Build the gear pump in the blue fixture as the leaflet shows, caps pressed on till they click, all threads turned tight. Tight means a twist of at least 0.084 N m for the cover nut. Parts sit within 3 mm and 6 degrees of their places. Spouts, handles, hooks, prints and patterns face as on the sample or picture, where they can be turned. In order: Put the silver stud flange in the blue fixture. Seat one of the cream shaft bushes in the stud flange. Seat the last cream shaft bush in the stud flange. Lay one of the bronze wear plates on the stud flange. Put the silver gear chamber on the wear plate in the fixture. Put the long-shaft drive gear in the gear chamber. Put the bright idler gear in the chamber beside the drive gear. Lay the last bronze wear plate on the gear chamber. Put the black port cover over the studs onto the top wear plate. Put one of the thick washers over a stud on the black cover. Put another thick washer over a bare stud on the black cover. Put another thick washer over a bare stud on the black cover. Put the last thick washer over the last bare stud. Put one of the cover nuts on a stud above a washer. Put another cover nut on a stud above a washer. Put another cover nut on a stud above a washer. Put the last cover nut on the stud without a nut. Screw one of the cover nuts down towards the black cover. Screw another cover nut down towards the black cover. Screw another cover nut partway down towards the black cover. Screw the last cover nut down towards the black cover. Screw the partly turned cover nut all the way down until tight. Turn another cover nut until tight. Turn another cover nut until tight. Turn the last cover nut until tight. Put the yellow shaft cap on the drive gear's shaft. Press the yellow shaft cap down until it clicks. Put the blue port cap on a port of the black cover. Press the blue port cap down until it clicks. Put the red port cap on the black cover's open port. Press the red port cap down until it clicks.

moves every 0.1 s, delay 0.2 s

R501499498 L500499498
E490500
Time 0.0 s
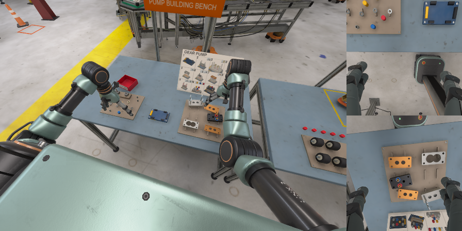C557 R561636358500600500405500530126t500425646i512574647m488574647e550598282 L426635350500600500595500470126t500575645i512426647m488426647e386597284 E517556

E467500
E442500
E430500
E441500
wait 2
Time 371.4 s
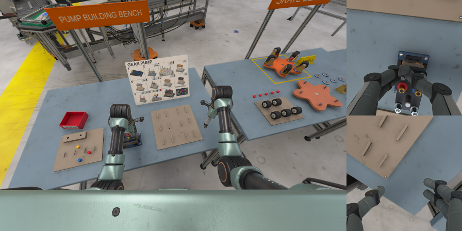C557 R551662351500600500558500581069t500456646i512543647m488543646e552620272 L439672338498600510518510402000t500509644i512502642m488488647e440627253 E500556

L498498497500543500500
L498498498500542500500
L498498498500543500500
L498498498500542500500
L498498499500542500500
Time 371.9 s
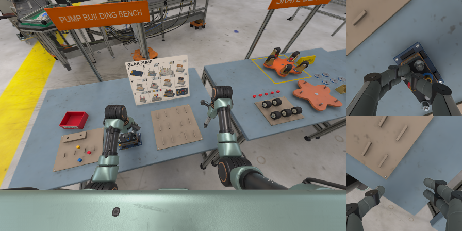C557 R551662351500600500558500581069t500456646i512543647m488543646e553620272 L438672337506599508440510421000t500509644i512502642m488488647e435627253 E500556

L498498499500543501500
L498498499500542501500
L498498499500542500500
L499498500500542500500
L499498500500533500500
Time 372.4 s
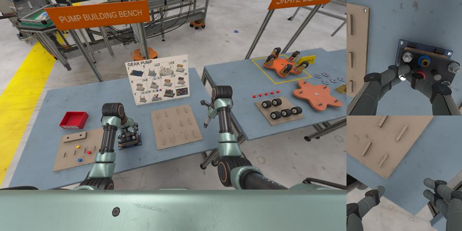C557 R552662351500600500558500581069t500456646i512543647m488543646e553620272 L438672336509600503404510475000t500508644i512502642m488488647e432626256 E500556

L500498499500518500500
Lt500482490i500506497m500522489
hold
hold
hold
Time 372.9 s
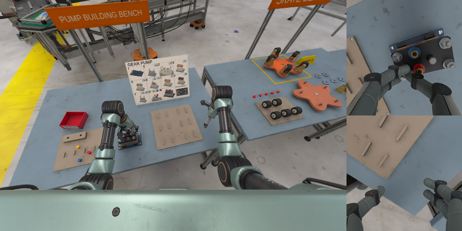C557 R551662351500600500558500581069t500456646i512543647m488543646e553620272 L437672337510599499401510513000t500509644i512502642m488488647e432625258 E500556

hold
L501497499
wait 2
L501497500t500486493i500505497m500517492
L501497501t500495498i500502499m500506498
Lt500501500i500499500m500499500
L500496500t500502500i500498500m500498500
L500492499t500503499i500496500m500497499
L500488499t500503499i500495500m500496499
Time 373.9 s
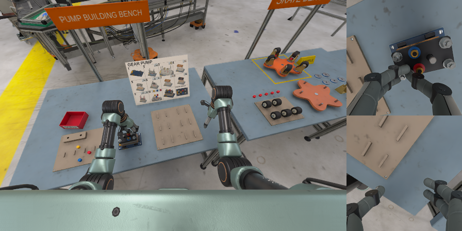C557 R551662351500600500558500581069t500456646i512543647m488543646e553620272 L437671337510599499401510512000t500511645i512501642m488487648e432625259 E500556

L500491499m500497500
Lt500502500i500491502m500499500
Lt500502501i500491504m500501500
Li500491504
hold
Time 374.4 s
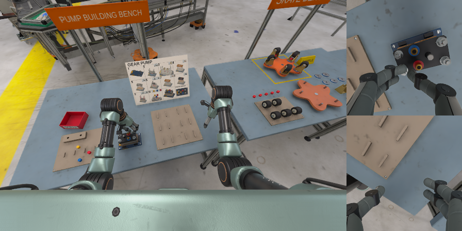C557 R551662351500600500558500581069t500456646i512543647m488543646e553620272 L437668337510600499401510512010t500515645i512492644m488484647e432625260 E500556

Li500496501
hold
L500500499
hold
hold
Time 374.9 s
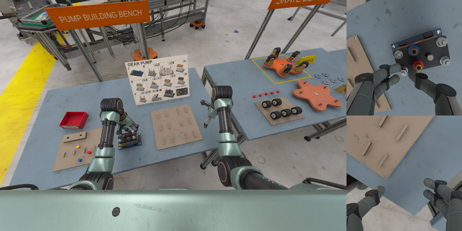C557 R551662351500600500558500581069t500456646i512543647m488543646e553620272 L437669337510600499401510512014t500516645i512485646m488484647e432625260 E500556

hold
L501498498500478500500t500502500i500498500m500499500
L501498497501457500500
L502498497501446500500t500502500
L503499497500444500500
L503499499500444500500
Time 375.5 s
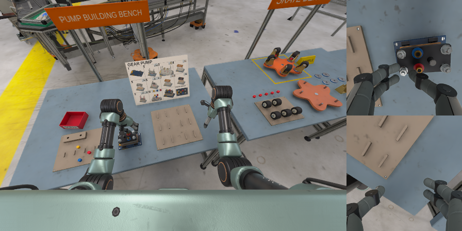C557 R551662351500600500558500581069t500456646i512543647m488543646e553620272 L437668337509600503403510476016t500517645i512484646m488484647e432626256 E500556

L503499499500444500500
L503499500500444500500
L503499500500444500500
L503499501501444500500
L503499501501444500500
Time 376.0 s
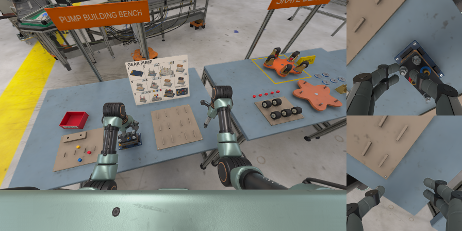C557 R551662351500600500558500581069t500456646i512543647m488543646e553620273 L439668337502600509475510404017t500518645i512483646m488484647e437627254 E500556

L502499501500445500500
L501499501500444499500
L501499502500445500500
L500499502500446500500
L500499502500445500500
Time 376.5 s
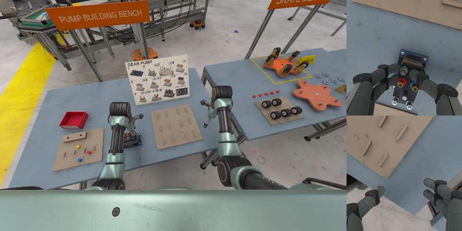C557 R551662351500600500558500581069t500456646i512543647m488543646e552620273 L439668338493600507566510426017t500518645i512483646m488484647e444626256 E500556

L499500501501447500500
L499504500501466500500
L499509499500486500500
L499508499500495500500
L500504499500495500500
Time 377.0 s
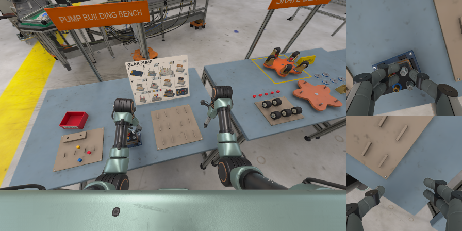C557 R551662351500600500558500581069t500456646i512543647m488543646e552620272 L439670339490599502598510484017t500518645i512483646m488484647e445625259 E500556

L500500500500496500500
hold
hold
L500499498
Lm500501500
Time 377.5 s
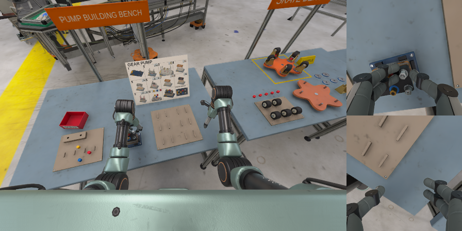C557 R551662351500600500558500581069t500456646i512543647m488543646e552620272 L439671339490599501599510490017t500518645i512483646m488484647e445625260 E500556

L499500499500498500500t500496499i500503499m500504499
L499500500501496500500t500497500i500503500m500504500
L499500500501496500500t500496500i500504500m500505500
Lt500496501i500504501m500505500
Lt500496500i500504500m500506499
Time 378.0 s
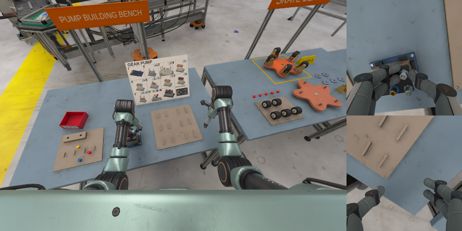C557 R551662351500600500558500581069t500456646i512543647m488543646e552620272 L439672339490599501599510494010t500514645i512486646m488487647e444625260 E500556

Lt500495500i500505500m500500499
Lt500500499i500505500
Lt500501500i500505500
Li500505500
Lt500490497i500505498m500507498
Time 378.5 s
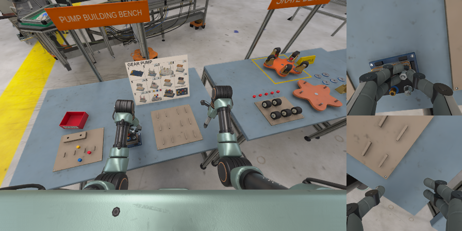C557 R551662351500600500558500581069t500456646i512543647m488543646e552620272 L439672339490599501599510494006t500513645i512492647m488487647e444625260 E500556

Lt500482492i500510494m500513495
hold
Lt500485493m500514495
Lt500489495i500502499m500513495
Lt500492497i500500501m500510496
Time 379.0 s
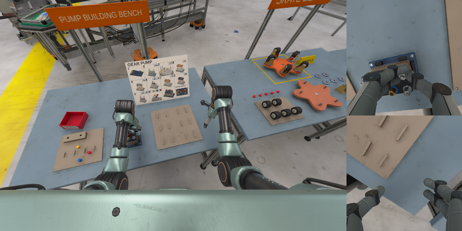C557 R551662351500600500558500581069t500456646i512543647m488543646e552620272 L439672339490599501599510494000t500509645i512500643m488488647e444625260 E500556

Lm500511496
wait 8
L500499499500503500500
L500499499500509500500
L500499498500513500500
L500499498500515500500
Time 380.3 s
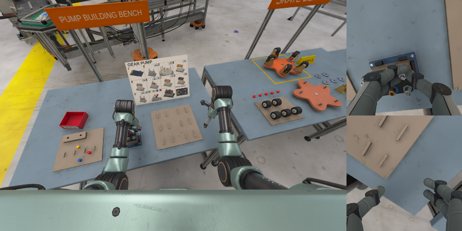C557 R551662351500600500558500581069t500456646i512543647m488543646e552620272 L439672339490599502599510489000t500510645i512499644m488488647e444625259 E500556

L500499498500515500500
L500499498500515500500t500489495i500502498m500512495
L500499499500513500500t500487494i500504498m500514494
L500499499500510500500t500485492i500505497m500516493
L500499499500507500500t500483491i500506497m500518492
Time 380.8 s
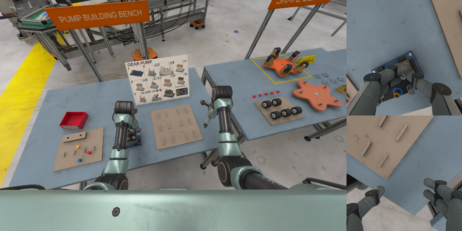C557 R551662351500600500558500581069t500456646i512543647m488543646e552620273 L439672339491599504594510466000t500509645i512500643m488488647e444626258 E500556

L500499500500505500500t500481490i500507496m500519491
L500499499500505500500t500487494i500503498m500515493
L500498499500505500500t500493497i500498501m500511496
L500498499500507500500t500491496i500500501m500513495
L500499499500511500500t500493497i500499501m500511496
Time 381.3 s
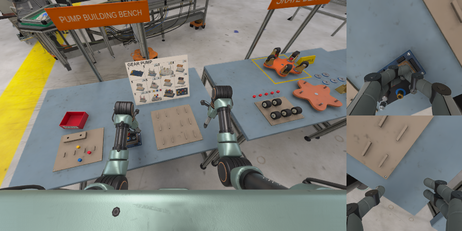C557 R551662351500600500558500581069t500456646i512543647m488543646e552620273 L439672339491599505589510455000t500509645i512501643m488488647e444626257 E500556

L500499499500514500500
L500499498501515500500m500511495
L500499498500515500500t500491496i500501499m500508497
L500499498500514500500
L500499498500515500500i500502499m500509497
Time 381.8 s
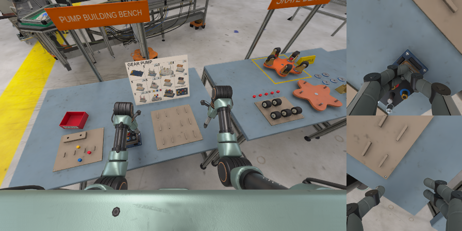C557 R551662351500600500558500581069t500456646i512543647m488543646e552620272 L439672339492599507578510438000t500508645i512499644m488489646e444626256 E500556

L500499498500515500500
L500499499500515500500
L500499499500515500500
L500499499500515500500i500502499m500512495
L500499499500515500500t500488494i500504498m500514494
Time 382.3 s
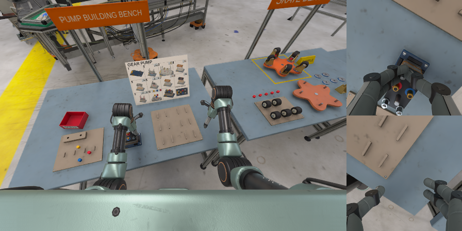C557 R551662351500600500558500581069t500456646i512543647m488543646e552620273 L439672338494599508559510420000t500508645i512499644m488487647e443626255 E500556

L500499499500515500500t500486493i500505497m500516493
L500499499500515500500t500484491i500507496m500517492
L500499499500512500500t500482490i500508496m500519491
L500499499501509500500t500480489i500509496m500521491
L500499499501506500500m500521490
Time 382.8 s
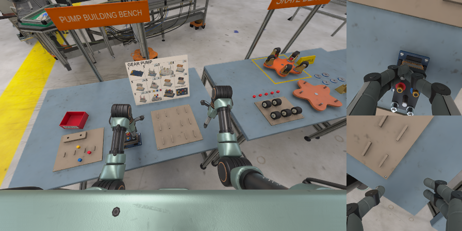C557 R551662351500600500558500581069t500456646i512543647m488543646e553620273 L439672338496600509536510407000t500508645i512501643m488487647e442627254 E500556

L500499499500505500500
L500499500500505500500
L500499500500505500500
L500499499500508500500
L500499499500511500500
